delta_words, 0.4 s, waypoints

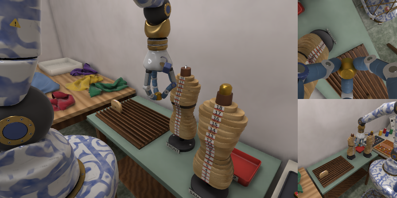R 21 242 524, -1 100 0, -96 0 29, 21, tips 0 -18 144, 16 8 144, -16 9 145. Base. Camera 1275, -2 44 90, 100 4 0

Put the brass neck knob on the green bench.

R left 2 down 142 cw 26 close 15t500522487i472485479m530483478 B500500500
